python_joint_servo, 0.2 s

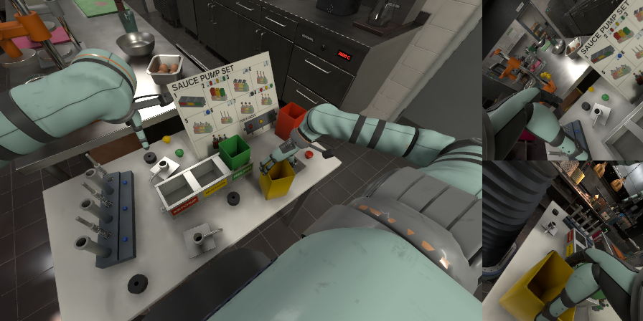R joints -16 73 0 116 119 -69 -41, 291 -364 132, 0 0 -100, 35 94 0, 81, tips 13 -14 102, 18 85 105, 3 87 105. L joints 88 24 -65 97 91 -117 124, 479 -51 319, 0 0 -100, -100 0 0, 81, tips 13 10 103, 18 -89 104, 3 -90 105. Torso joints 333. Base. Head -36 51. Camera 76 -47 655, 47 -37 -80, -59 -81 3
right.servo_j([-0.283, 1.279, 0.005, 2.026, 2.078, -1.210, -0.721])
right.gripper.move(0.081)
right.move_thumb(0.013, -0.014, 0.102)
right.move_index(0.018, 0.085, 0.105)
right.move_middle(0.003, 0.087, 0.105)
left.servo_j([1.530, 0.426, -1.134, 1.688, 1.580, -2.048, 2.163])
left.gripper.move(0.081)
left.move_thumb(0.013, 0.010, 0.103)
left.move_index(0.018, -0.089, 0.104)
left.move_middle(0.003, -0.090, 0.105)
torso.move(0.333)
base.move(0.000, 0.000, 0.000)
head.move(-0.627, 0.890)

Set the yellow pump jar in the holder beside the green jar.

right.servo_j([-0.281, 1.276, 0.001, 2.021, 2.077, -1.211, -0.724])
right.move_thumb(0.013, -0.014, 0.101)
right.move_middle(0.003, 0.081, 0.105)
left.servo_j([1.531, 0.424, -1.134, 1.686, 1.580, -2.048, 2.162])
